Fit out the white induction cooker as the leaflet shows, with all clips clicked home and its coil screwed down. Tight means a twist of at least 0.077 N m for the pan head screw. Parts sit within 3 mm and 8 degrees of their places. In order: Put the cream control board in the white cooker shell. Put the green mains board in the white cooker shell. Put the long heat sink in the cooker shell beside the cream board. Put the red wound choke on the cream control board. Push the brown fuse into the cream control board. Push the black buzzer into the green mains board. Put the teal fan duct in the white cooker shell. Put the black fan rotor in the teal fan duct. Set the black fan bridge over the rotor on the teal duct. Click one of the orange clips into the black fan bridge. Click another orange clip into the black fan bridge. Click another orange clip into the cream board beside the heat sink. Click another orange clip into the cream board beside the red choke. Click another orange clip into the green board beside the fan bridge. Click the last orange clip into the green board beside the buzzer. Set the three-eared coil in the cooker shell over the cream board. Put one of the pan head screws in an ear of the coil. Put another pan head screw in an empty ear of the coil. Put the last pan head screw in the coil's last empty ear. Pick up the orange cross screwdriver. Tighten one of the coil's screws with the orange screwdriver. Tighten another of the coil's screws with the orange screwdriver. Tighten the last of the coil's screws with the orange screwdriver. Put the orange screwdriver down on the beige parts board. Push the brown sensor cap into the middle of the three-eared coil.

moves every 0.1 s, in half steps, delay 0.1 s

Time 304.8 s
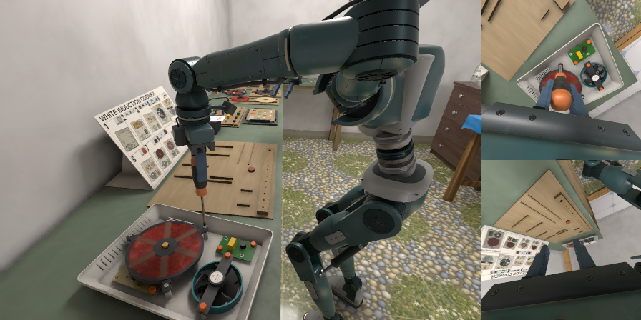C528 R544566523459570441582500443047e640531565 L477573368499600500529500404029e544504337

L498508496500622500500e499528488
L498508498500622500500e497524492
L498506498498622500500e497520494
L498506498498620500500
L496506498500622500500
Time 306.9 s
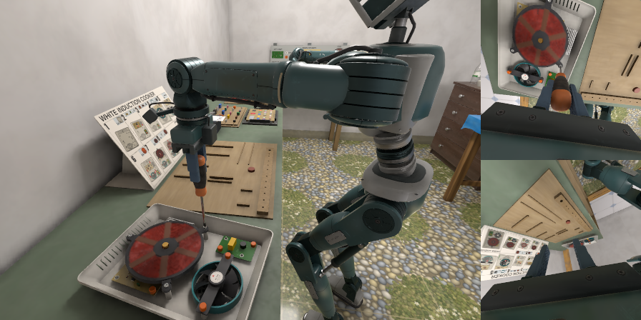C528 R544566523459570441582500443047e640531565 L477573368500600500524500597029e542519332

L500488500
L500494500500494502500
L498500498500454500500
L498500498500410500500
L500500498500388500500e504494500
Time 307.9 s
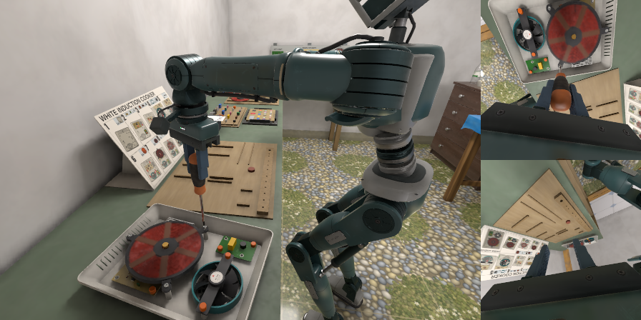C528 R544566523459570441582500443047e640531565 L476572367500600500420500559029e542515333

L502500500500382500500
L502500500500382500500
L502498500500382502500e506488501
L504500500500382500500
L504500500500382500500
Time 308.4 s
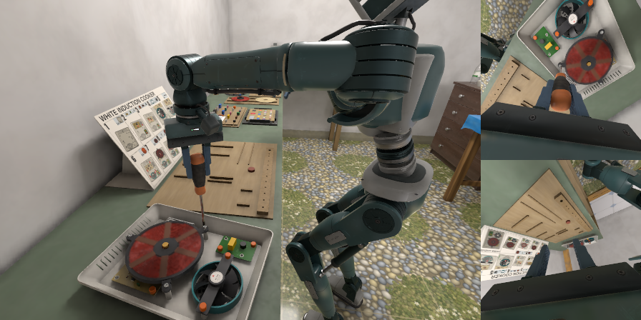C528 R544566523459570441582500443047e640531565 L477572367499600500409499458029e543511334

L502500500500382500500
L502500502500382500500
L500500502500382500500e499486506
L500500502500382500500
L500500502500382500500
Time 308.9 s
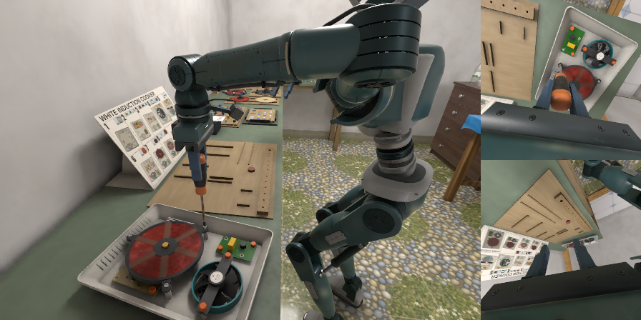C528 R544566523459570441582500443047e640531565 L477572367499600500494500400029e544506335

L502500502500382498500
L500500502500382500500
L500500502500382500500
L500500502500390500500e497478512
L498498502500430500500
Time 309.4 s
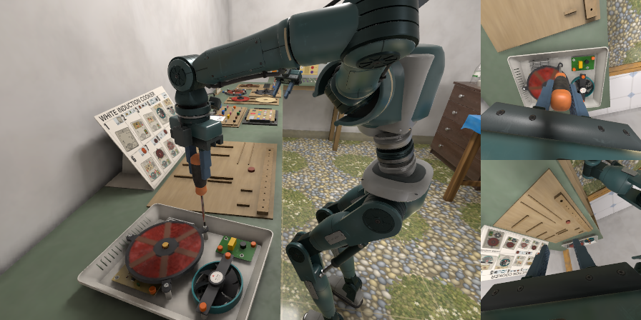C528 R544566523459570441582500443047e640531565 L477572368499600500585500448029e544499339

L500500500500474500500
L500508500
L500516500
L500514500500500500500
hold
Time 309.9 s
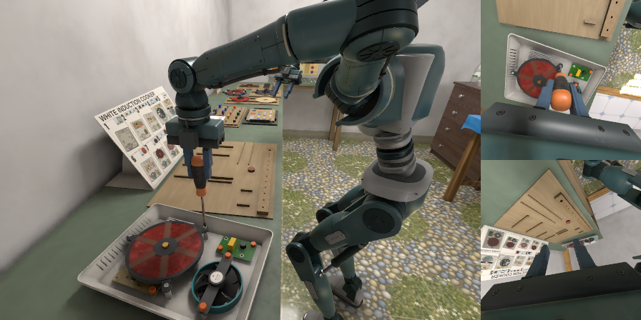C528 R544566523459570441582500443047e640531565 L477573368499600500597501476029e543498340

hold
L500508498500548498500
L502508498500596498500
L502508498500618500500
L502508498500620500500e503532484
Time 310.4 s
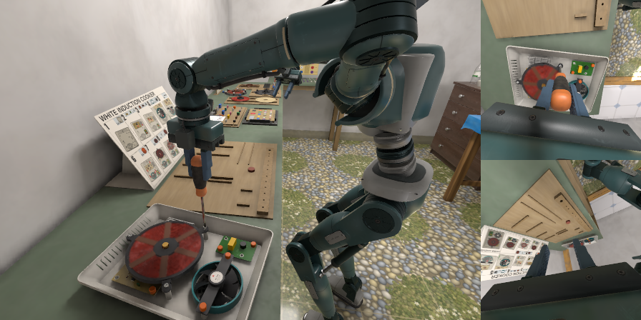C528 R544566523459570441582500443047e640531565 L477573368500600500585500447029e543499339

L500508496500620500500
L500508496500620500500
L500508496500620500500
L498508498498620500500
L498506498498620500500e495526492
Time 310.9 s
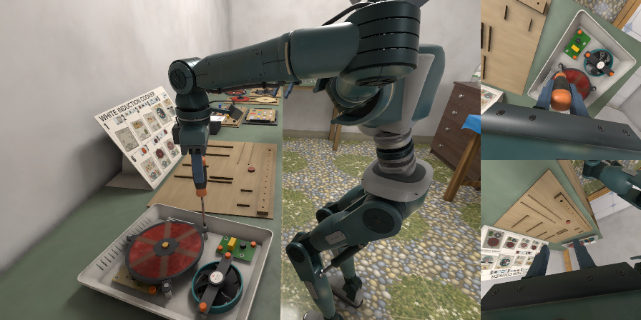C528 R544566523459570441582500443047e640531565 L477573367499600500494500400029e544506336

L498506498500620500500
L498506496500620500500
L498506498500618500500
L496506498500620500500
L496506500500620500500e497522494
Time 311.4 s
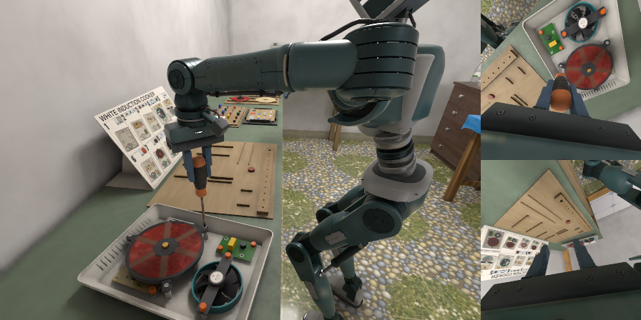C528 R544566523459570441582500443047e640531565 L477573367499600500409500458029e543511334

L498506500500620502500
L498506500500620502500
L498506500500620502500
L496506502500620500500
L496504502500620500500e496518496
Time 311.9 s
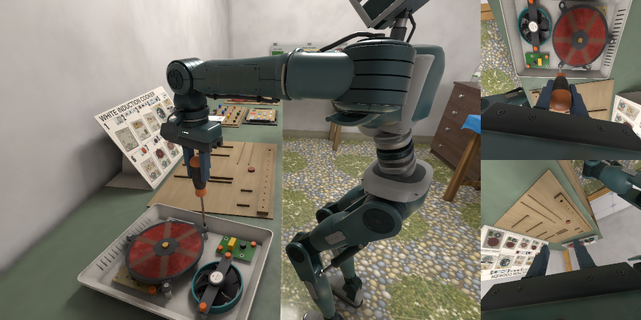C528 R544566523459570441582500443047e640531565 L477573367499600501420499560029e543515333

L498504502500620502500
L500504502500620502500
L500504502500612502500
L500504502500574500500
L498504500500530500500
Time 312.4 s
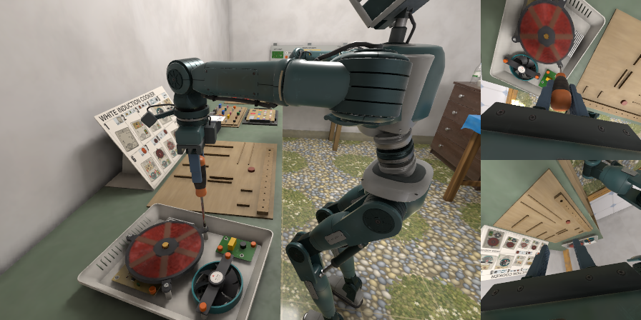C528 R544566523459570441582500443047e640531565 L477574368500600500512500599029e542518332

hold
hold
L500496500
L500488500e502506498
hold
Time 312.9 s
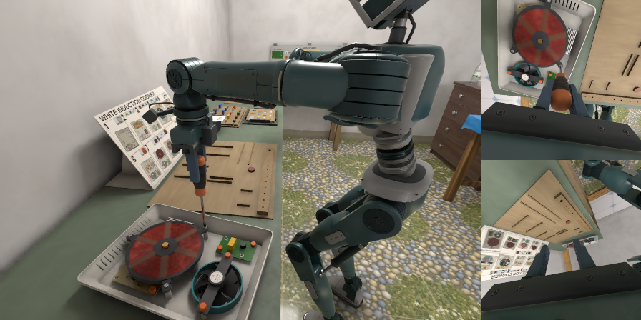C528 R544566523459570441582500443047e640531565 L477573368500600500525500597029e542518332

L500496500500492500500
L500500498500452500500
L498500498500410500500
L500498498500388500500
L500498498500382500500e500492502
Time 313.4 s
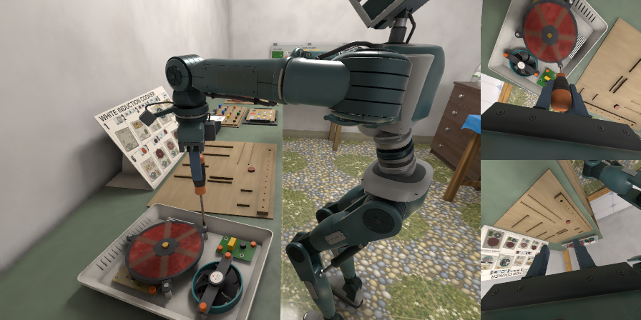C528 R544566523459570441582500443047e640531565 L476572368500600500482500598029e542517333

L500500498500382500500
L500500498500382500500
L502500498500382500500
L502500498500382500500e504488502
L502500498500382500500
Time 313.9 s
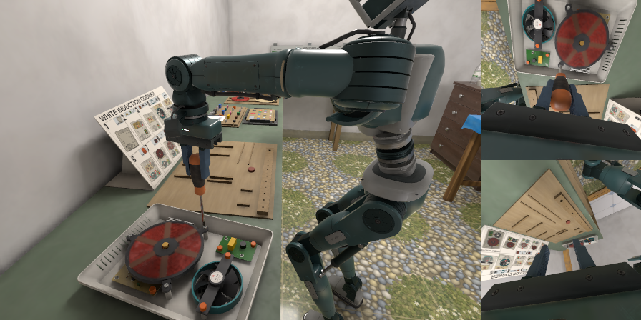C528 R544566523459570441582500443047e640531565 L476572367499600500405499531029e543514333

L502500500500382500500
L504500500500382500500
L504500500500382500500e502486504
L502500502500384500500
L502500502500382500500
